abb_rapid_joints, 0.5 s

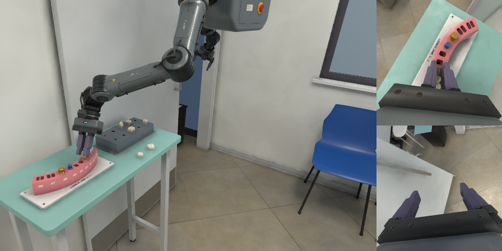R joints 85 35 -126 132 -84 -58 77, 360 -243 253, 51 -19 -84, -77 -54 -35, 94. L joints -31 34 33 81 -35 -70 -48, 140 713 94, -26 46 -85, 87 48 0, 16. Torso joints 686. Base. Camera -683 1121 618, 57 -70 -42, -76 -65 6
T_ROB_R: MoveAbsJ [84.9,35.5,-126.2,132.3,-83.7,-57.9,76.6], vmax, fine, tool0;
T_ROB_R: g_MoveTo 94.0;
T_ROB_L: MoveAbsJ [-30.8,33.9,32.6,80.8,-34.9,-69.8,-48.3], vmax, fine, tool0;
T_ROB_L: g_MoveTo 16.5;
Set_torso [686.5];
Set_base [0.0,0.0,0.0];

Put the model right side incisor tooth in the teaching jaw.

T_ROB_L: MoveAbsJ [-30.2,34.8,30.0,78.6,-32.9,-68.2,-48.2], vmax, fine, tool0;
T_ROB_L: g_MoveTo 31.5;
Set_base [0.0,0.1,0.0];
